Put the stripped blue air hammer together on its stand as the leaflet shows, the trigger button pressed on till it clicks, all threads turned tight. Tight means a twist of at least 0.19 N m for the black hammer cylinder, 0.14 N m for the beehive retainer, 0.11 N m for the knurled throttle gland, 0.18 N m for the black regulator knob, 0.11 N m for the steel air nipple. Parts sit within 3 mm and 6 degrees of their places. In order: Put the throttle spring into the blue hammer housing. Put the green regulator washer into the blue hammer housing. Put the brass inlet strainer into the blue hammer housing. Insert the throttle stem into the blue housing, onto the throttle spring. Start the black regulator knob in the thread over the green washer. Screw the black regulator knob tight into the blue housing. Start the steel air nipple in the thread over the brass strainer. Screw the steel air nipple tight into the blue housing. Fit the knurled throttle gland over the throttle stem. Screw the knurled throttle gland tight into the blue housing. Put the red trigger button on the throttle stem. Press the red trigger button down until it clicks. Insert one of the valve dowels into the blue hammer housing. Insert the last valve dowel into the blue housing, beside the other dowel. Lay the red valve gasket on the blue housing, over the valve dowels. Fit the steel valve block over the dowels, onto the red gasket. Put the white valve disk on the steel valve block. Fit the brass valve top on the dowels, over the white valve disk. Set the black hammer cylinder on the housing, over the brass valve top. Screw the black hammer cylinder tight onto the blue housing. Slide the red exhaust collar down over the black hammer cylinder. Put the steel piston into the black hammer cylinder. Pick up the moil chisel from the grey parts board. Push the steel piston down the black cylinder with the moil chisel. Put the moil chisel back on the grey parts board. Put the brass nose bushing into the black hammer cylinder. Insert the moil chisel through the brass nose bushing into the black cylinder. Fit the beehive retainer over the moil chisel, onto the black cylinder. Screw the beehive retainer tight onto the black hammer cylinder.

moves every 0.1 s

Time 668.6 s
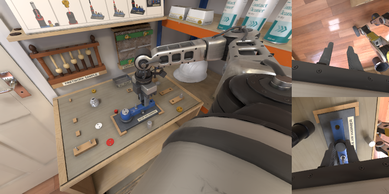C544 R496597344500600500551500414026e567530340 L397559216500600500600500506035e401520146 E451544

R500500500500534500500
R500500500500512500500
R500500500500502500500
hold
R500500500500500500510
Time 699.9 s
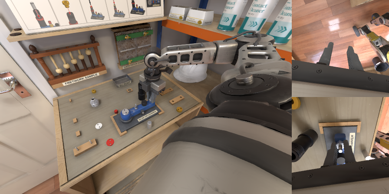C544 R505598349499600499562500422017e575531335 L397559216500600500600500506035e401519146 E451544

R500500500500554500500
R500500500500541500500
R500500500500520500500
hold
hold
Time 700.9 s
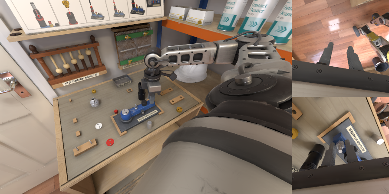C544 R505598349499600500519500402024e575531335 L397559216500600500600500506035e401519146 E451544

R500500500500476500500
R500500500500454500500
R500500500500444500500
R500500500500442500500
R500501500500442500500
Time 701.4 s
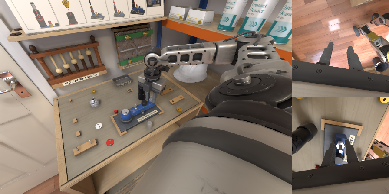C544 R505598349500600499588500453024e575532335 L397559216500600500600500506035e401519146 E451544

R500501500500442500500
R500500500500442500500
R500499500500442500500
R500500500500442500500
R500500500500442500500
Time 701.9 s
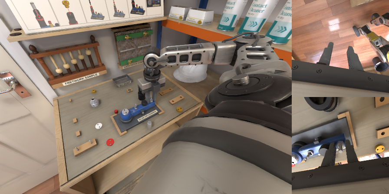C544 R505598349501600499582500557024e574532336 L397559216500600500600500506035e401519146 E451544

R500500500500442500500
R500500500500442500500
R500500500500442500500
R500500500500442500500
R500500500500442500500
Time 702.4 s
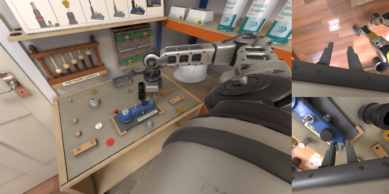C544 R505598349501600500487500599024e574533336 L397559216500600500600500506035e401519146 E451544

R500500500500442500500
R500500500500442500500
R500500500500442500500
R500500500500442500500
R500500500500442500500
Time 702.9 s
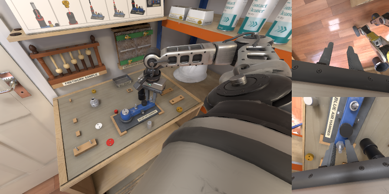C544 R505598349500600501406500535024e575532335 L397559216500600500600500506035e401519146 E451544

R500500500500442500500
R500500500500442500500
R499500500500442500500
R499500500500446500500
R500500500500466500500
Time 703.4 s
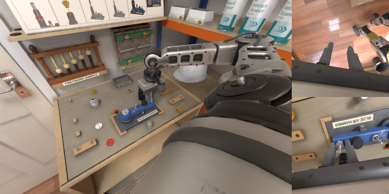C544 R504598349499600501421500438024e575532335 L397559216500600500600500506035e401519146 E451544

R501500500500488500484
hold
hold
hold
R500500500500504500500
R500500500499524500500
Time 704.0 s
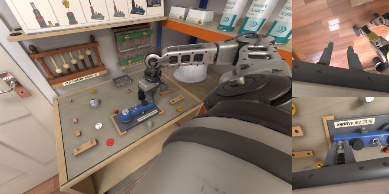C544 R505598349499600501424500435017e575532335 L397559216500600500600500506035e401519146 E451544

R500500500499546500500
R500500500500556500500
R500500500500558500500
R499500500500558500500
R499500500500558500500
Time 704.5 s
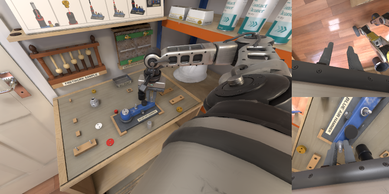C544 R505598349500600501404500529017e575532335 L397559216500600500600500506035e401519146 E451544

R499500500500558500500e499498502
R500500500500558500500
R499500500500558500500
R499500500500558500500
R499500500500558501500
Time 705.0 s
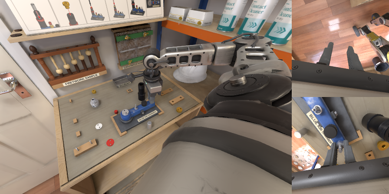C544 R505599349501600501481500598017e574533336 L397560216500600500600500506035e401519145 E451544

R499500500500558501500
R499500500500558500500
R499500500500558500500
R499500500500558500500
R499500500500558500500
